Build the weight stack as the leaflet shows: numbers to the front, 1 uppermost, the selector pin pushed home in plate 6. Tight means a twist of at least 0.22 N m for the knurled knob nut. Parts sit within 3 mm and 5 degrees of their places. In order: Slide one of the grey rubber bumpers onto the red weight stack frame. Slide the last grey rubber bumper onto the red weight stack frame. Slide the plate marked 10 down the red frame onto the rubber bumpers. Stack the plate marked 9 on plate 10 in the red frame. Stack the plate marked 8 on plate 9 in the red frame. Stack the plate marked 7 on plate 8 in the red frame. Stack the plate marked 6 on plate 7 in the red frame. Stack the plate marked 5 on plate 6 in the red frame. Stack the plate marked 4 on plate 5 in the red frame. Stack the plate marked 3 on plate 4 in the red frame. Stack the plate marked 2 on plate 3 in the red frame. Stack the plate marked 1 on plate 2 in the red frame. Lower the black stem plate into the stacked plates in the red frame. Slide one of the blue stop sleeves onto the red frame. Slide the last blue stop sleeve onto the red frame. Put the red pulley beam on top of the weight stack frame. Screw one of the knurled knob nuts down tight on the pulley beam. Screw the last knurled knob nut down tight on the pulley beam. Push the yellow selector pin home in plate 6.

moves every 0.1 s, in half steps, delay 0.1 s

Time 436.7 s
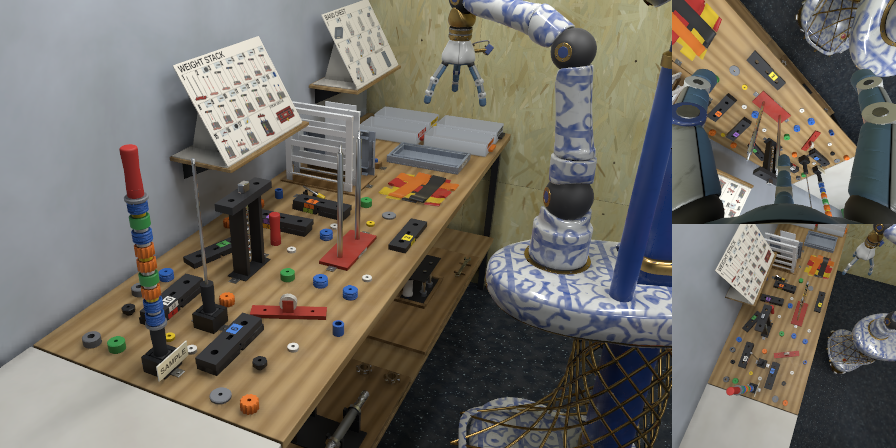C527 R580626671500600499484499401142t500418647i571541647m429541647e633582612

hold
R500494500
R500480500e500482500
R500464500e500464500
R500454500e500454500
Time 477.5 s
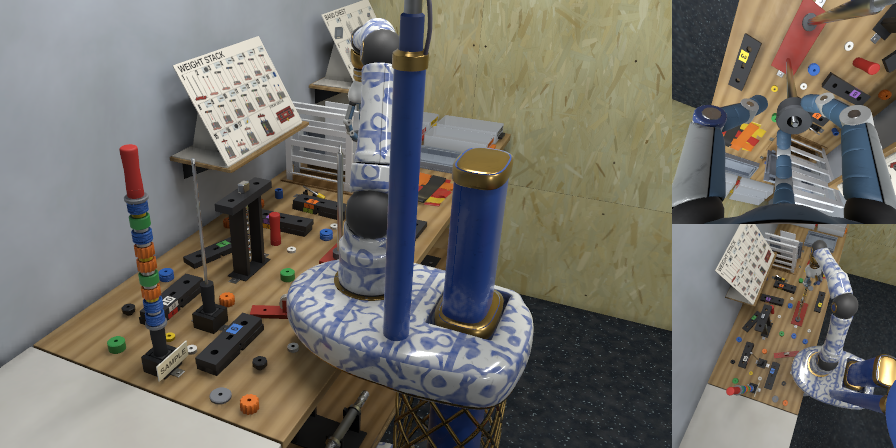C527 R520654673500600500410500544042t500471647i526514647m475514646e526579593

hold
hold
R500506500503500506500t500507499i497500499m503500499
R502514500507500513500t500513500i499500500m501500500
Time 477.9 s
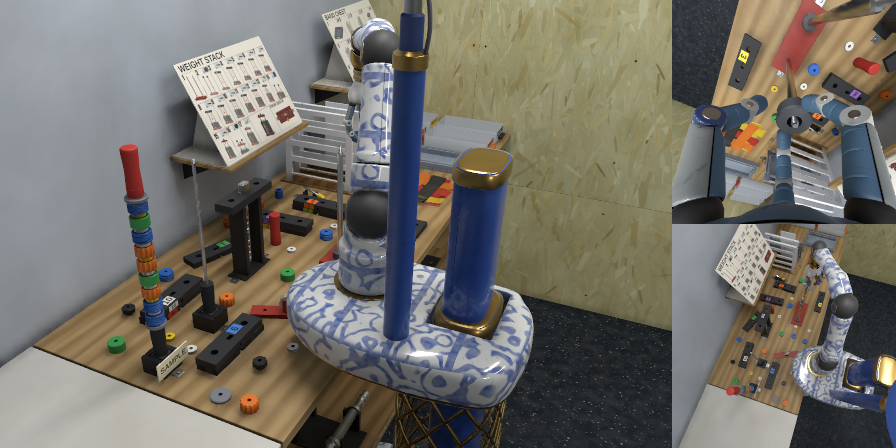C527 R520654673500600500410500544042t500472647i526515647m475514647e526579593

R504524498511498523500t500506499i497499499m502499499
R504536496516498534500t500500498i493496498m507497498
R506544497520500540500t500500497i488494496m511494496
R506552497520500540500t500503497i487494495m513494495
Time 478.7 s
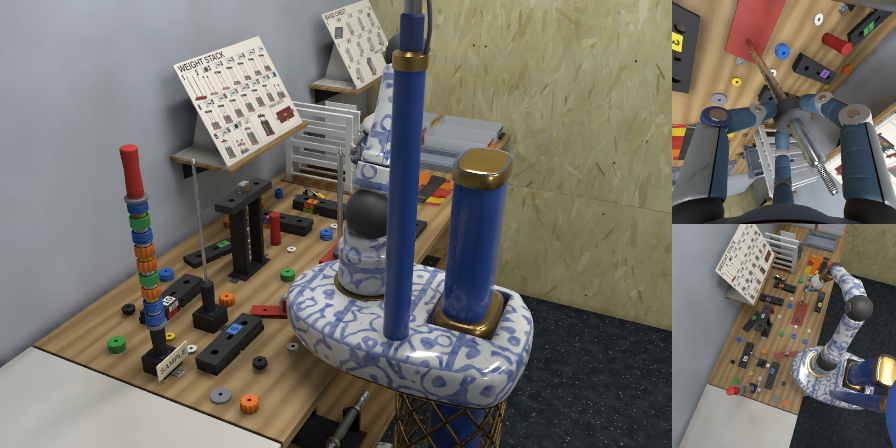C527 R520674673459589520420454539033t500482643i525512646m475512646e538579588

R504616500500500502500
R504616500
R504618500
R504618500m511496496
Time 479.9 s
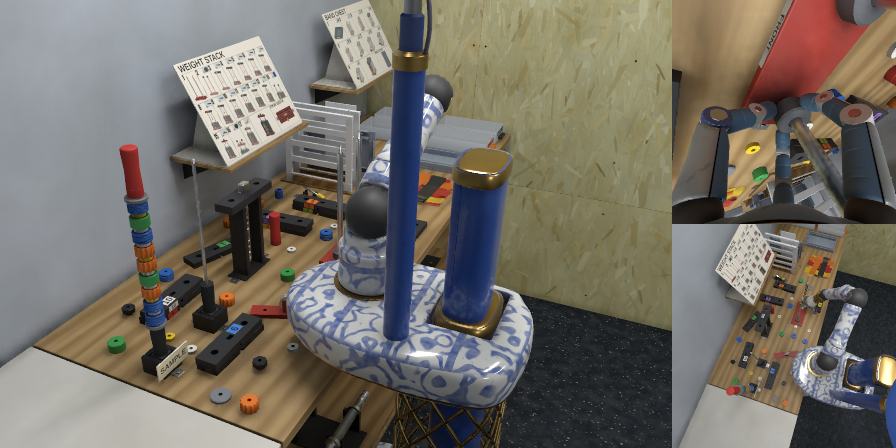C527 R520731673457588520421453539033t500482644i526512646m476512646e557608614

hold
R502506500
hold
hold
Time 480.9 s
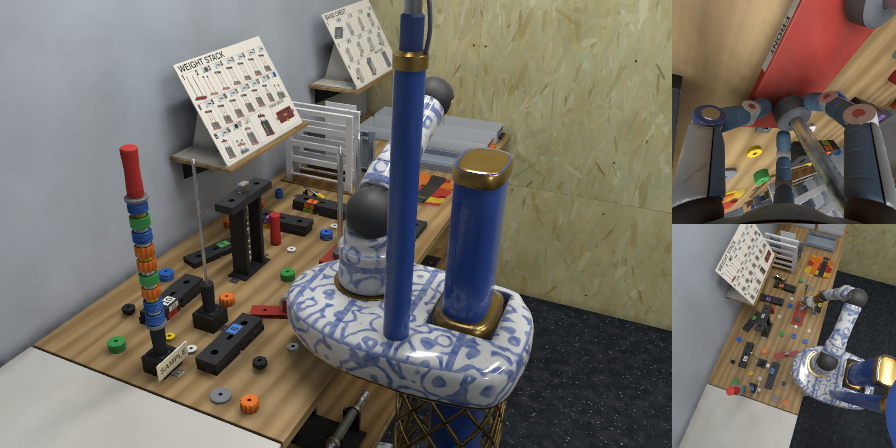C527 R520732673458588520421453539043t500476644i529515646m472515646e557610614

Rt500478503i503502500m497502500
Rt500478504
Rt500477504
Rt500476504
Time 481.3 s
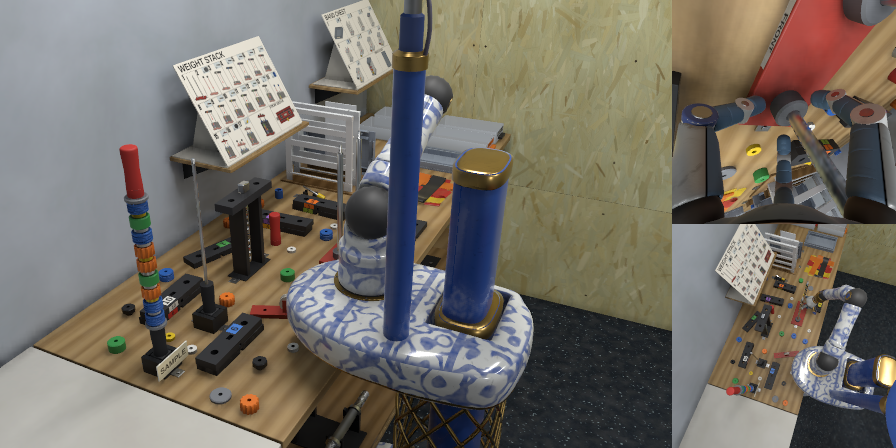C527 R520732673458588521421453539058t500469643i535520647m465520647e557609614

Rt500474504
R502508498t500473504
R502506498t500471503
R502506498t500471503
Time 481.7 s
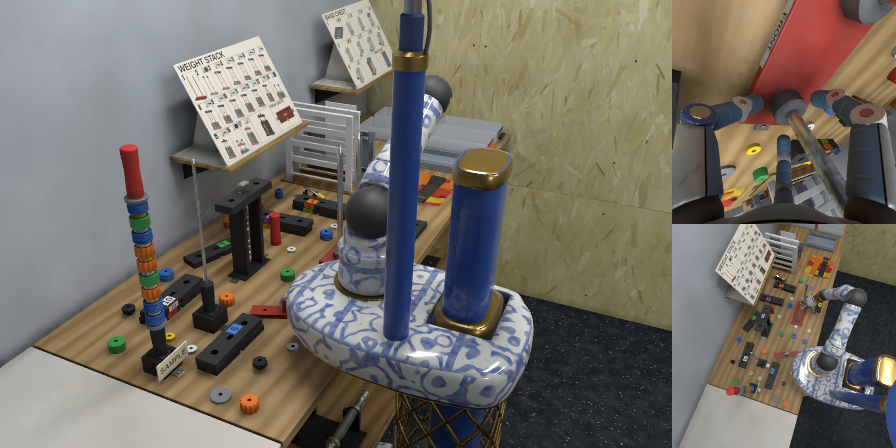C527 R520731673458589521420454539060t500466645i535520647m465520647e556609614

R502504498t500471502
R502504498t500472502
R502506498
R500502502t500502501
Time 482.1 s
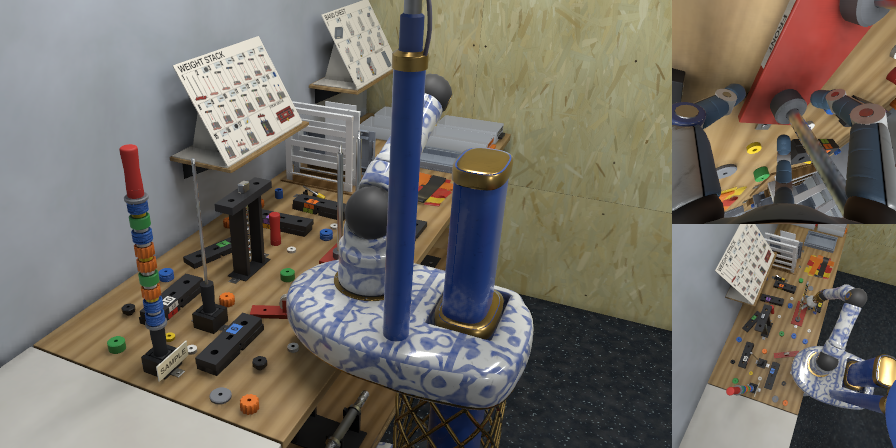C527 R520731673459589520420454539073t500446647i535520647m465520647e556608614

Rt500510500
Rt500514500
Rt500512499
hold
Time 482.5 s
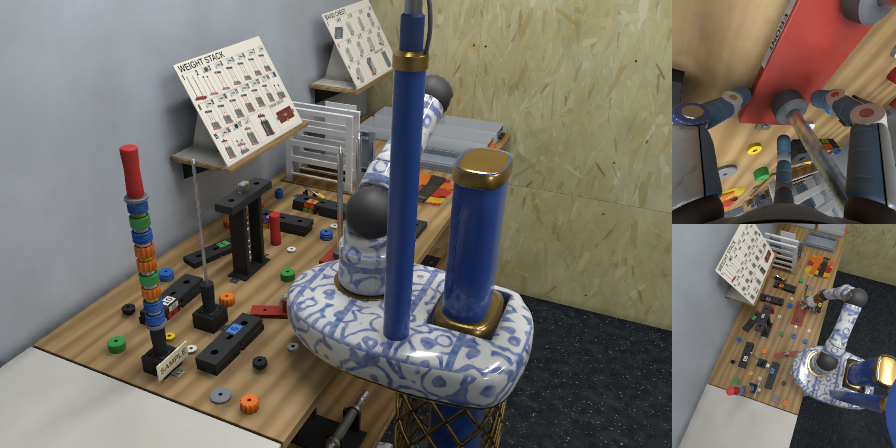C527 R520731673458588520421453539068t500454648i535520647m465520647e557609614

Rt500505499
R500494500t500497499i506503500m494504500
R502484498t500490499i511506500m489507500
R509470495500500498500t500482499i515509500m485509500
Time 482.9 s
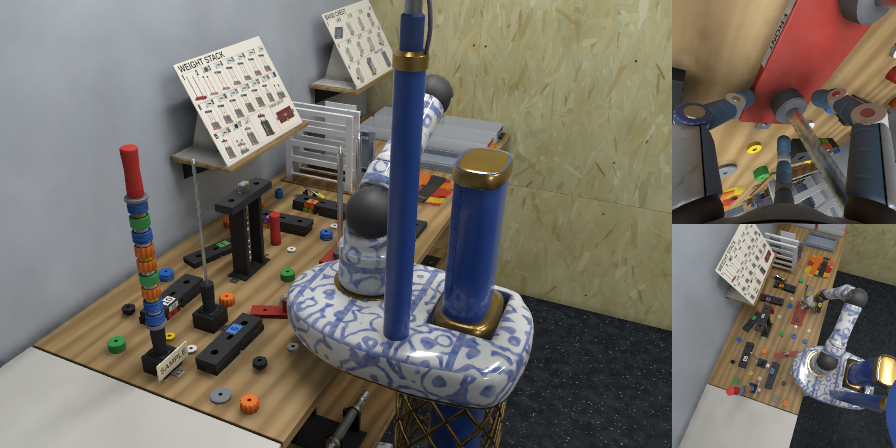C527 R520730673458588520421453539072t500455647i538522647m462522647e557608614

R515454492498500496500t500482500i516509500m484509500
R524438487494500485500t500485500i515508500m485508500
R532422481487500472500
R535408476482500464500
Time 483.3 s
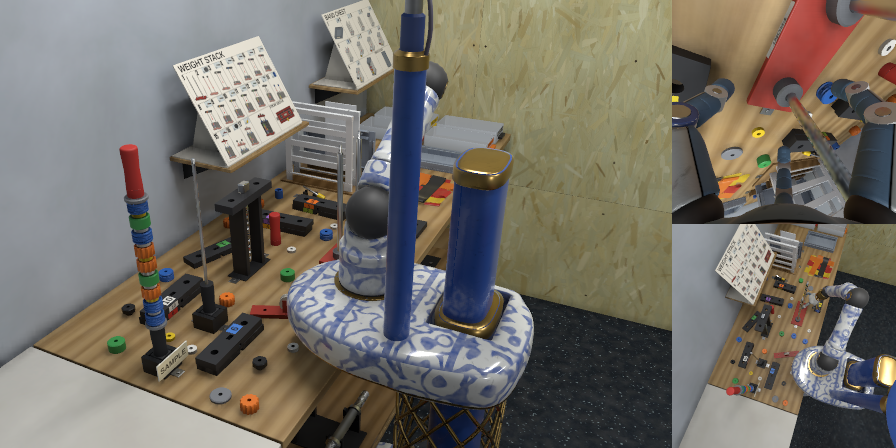C527 R524721672462591519419458540111t500435646i554531647m446531647e552600609

R536396468480500462500t500499500
R529388461483500468500
R515382453488500479500
R504380448493500487500
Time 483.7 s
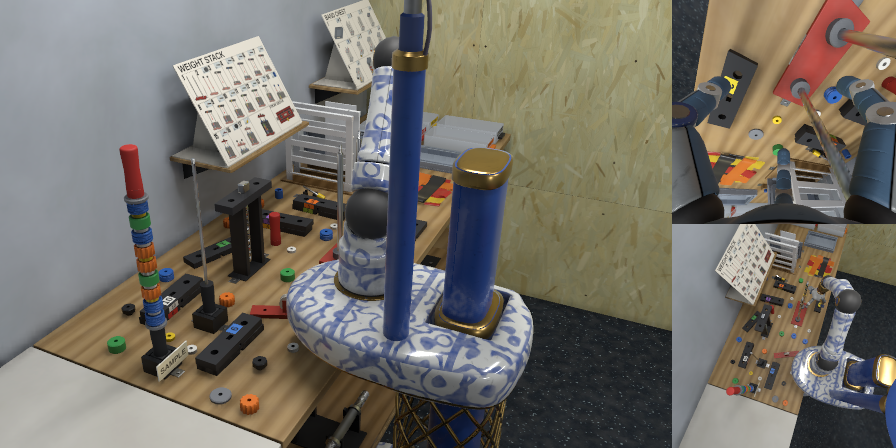C527 R532697664487599507411485543120t500432646i559533647m441534647e533584599

R498380447
R492384449
R485388450
R469404452
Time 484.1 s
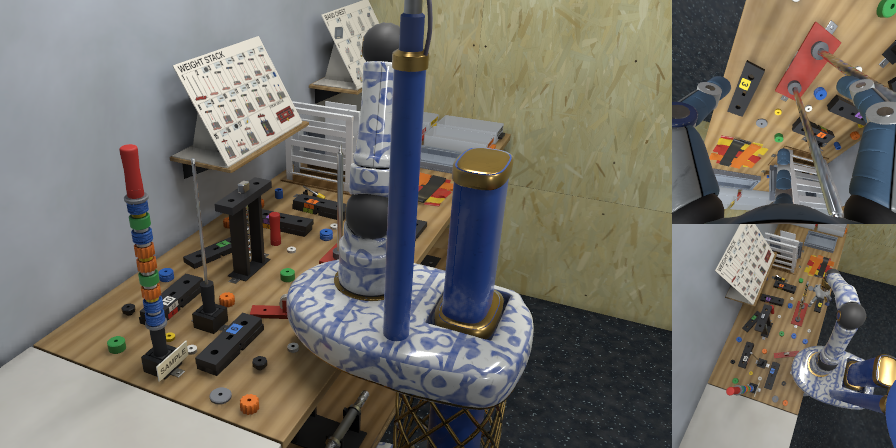C527 R531675654491599506411489544120t500432646i559533647m441534647e526573579

R446428458
R419458467
R394484474496500500500
R378500478
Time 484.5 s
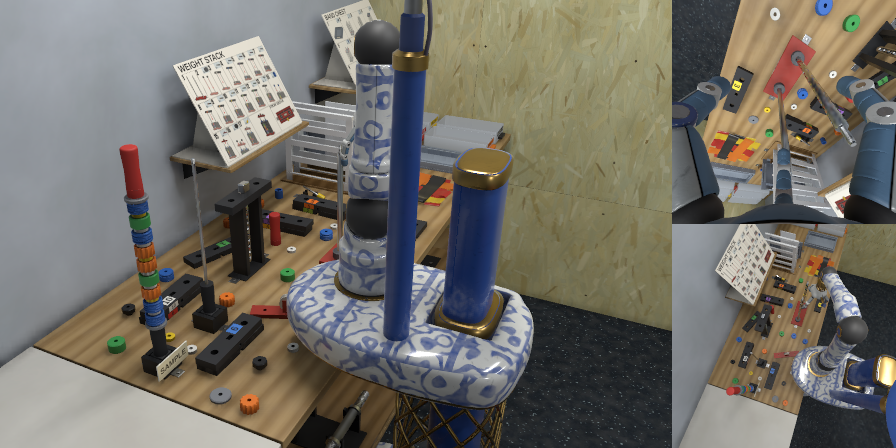C527 R518659645491599505411490544120t500432646i559533647m441534647e522570565

R371506480
R372508478500498500500
R372510478
R369510479
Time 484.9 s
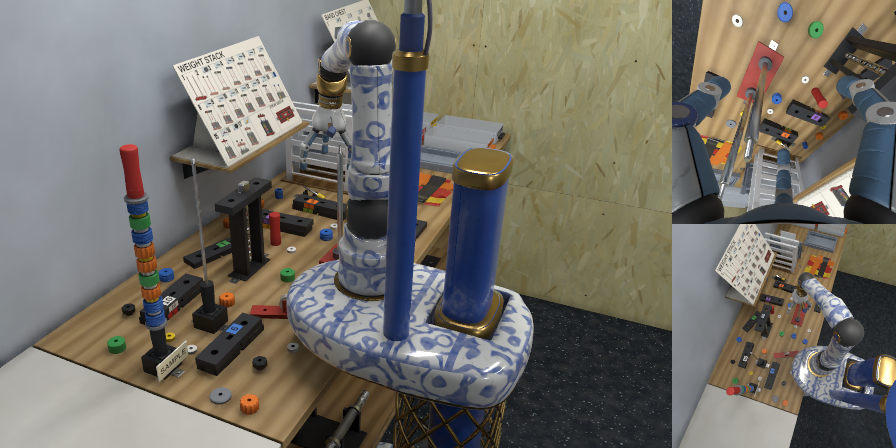C527 R491661640493600504410492543120t500432646i559533647m441534647e518569564

R369510481
R369508479
R369508479498498500500
R369508479
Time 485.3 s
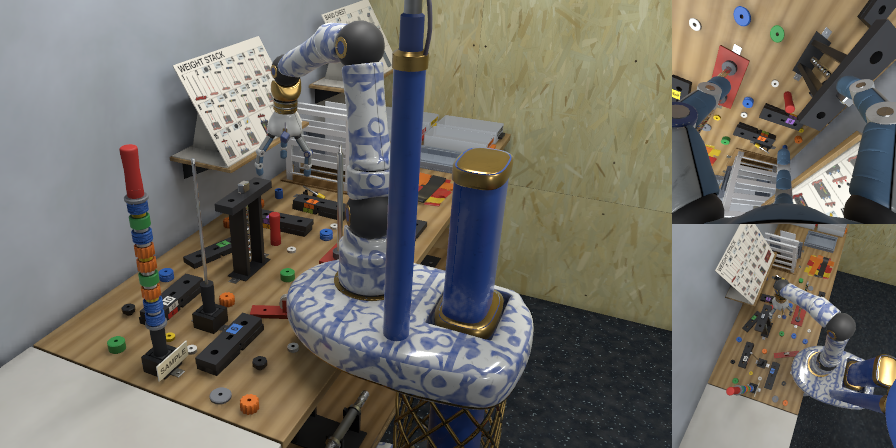C527 R464663636493600504410492543120t500432646i559533647m441534647e513571570

R369510479
R372510478
R374510476
R377514468500500500500e439534543
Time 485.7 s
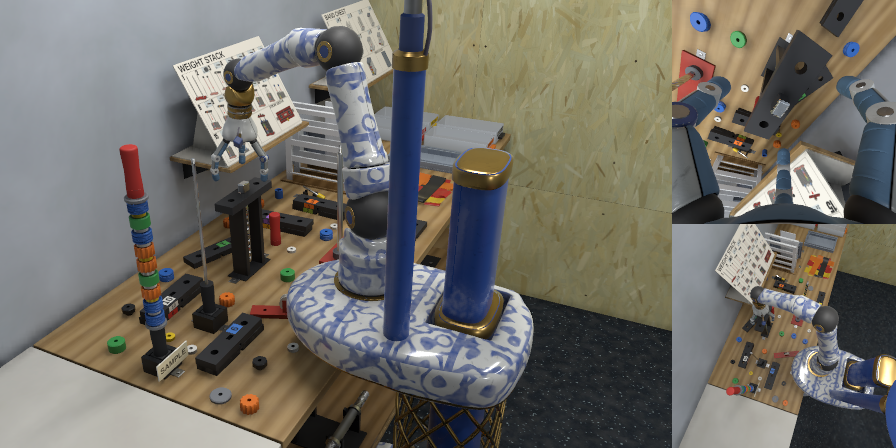C527 R440664632494600503410493543120t500432646i559533647m441534647e503575580

R384520457e436536533
R394528442500498500500
R404534427498498500500
R411538418
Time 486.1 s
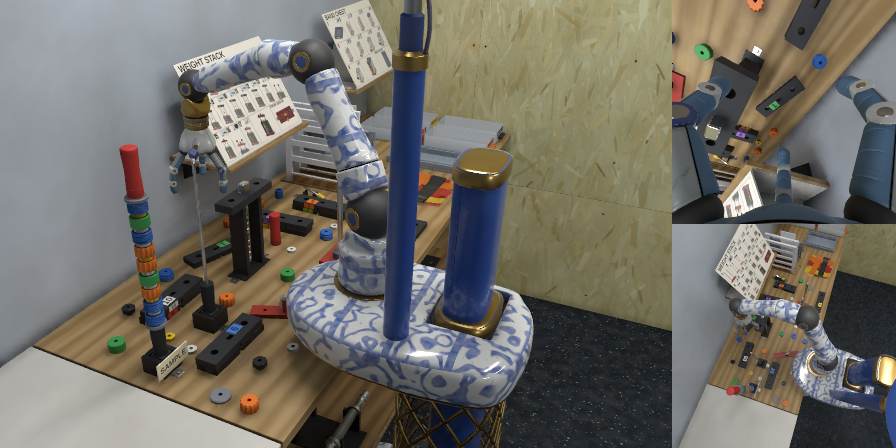C527 R413670621496600503409495542120t500432646i559533647m441534647e489583587

R413540414500498500500
R413540412500498500500
R411540412498498498500
R411540412
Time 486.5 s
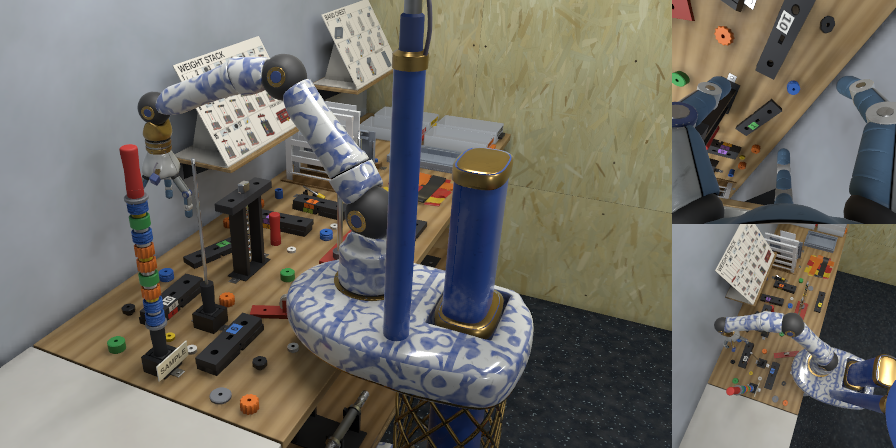C527 R394678603497600502409497541120t500432646i559533647m441534647e474590585

R413540410498498500500
R419538414498498500500
R422536421
R435532434498500500500
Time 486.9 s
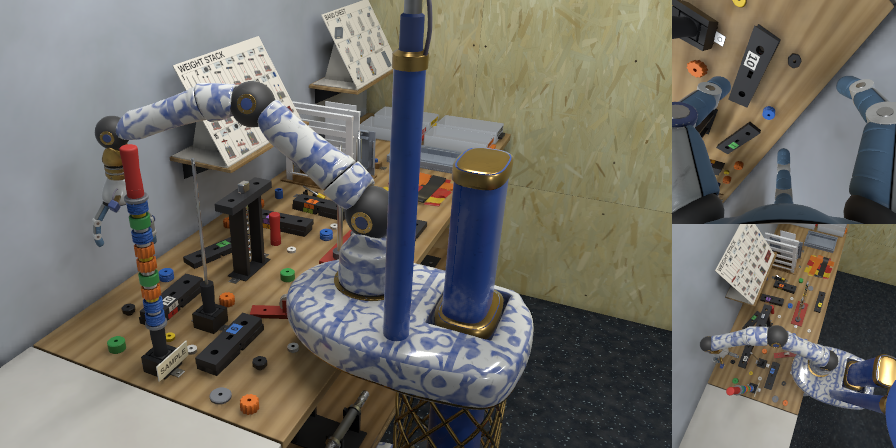C527 R376687584500600501408499540120t500432646i559533647m441534647e458603579

R453522452
R473512473
R487504489
R498500498500498500500
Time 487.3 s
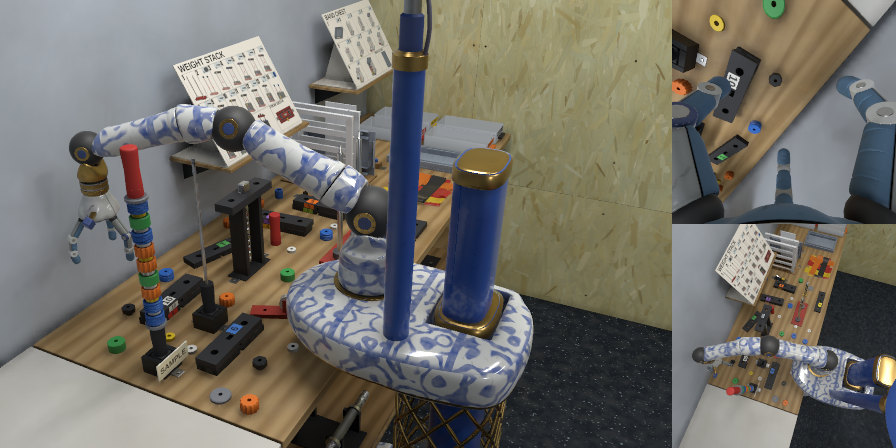C527 R367691575500600500409500540120t500432646i559533647m441534647e448614572

hold
R500500502500500500500
hold
hold
